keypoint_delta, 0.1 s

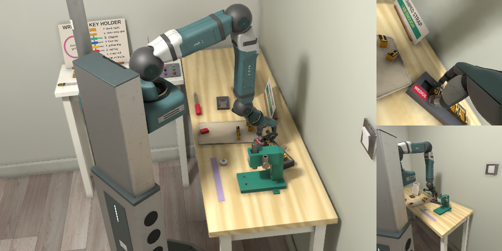R 238 1230 1620, 3 100 -4, 91 -1 42, 16, tips 16 25 125, 15 68 126, 7 44 70. Base. Camera 1275, -4 57 82, 100 7 0

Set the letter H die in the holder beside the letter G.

R500499500496500498504500502t500499500i500501500m500500502 B500500500
